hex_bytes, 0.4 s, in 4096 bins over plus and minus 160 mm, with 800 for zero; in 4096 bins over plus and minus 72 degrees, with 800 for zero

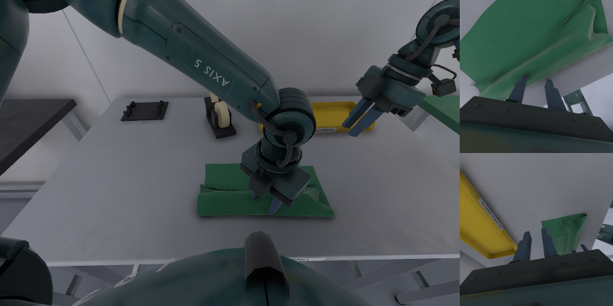R 287 264 348, -26 96 0, 1 1 -100, 22. L 74 347 202, -1 100 0, 69 1 -72, 37. Base. Head 8 45. Camera 390, 0 71 70, 100 0 0

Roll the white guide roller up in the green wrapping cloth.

800800800800800800CD39A86598037FC7FA800AA2800800800800800
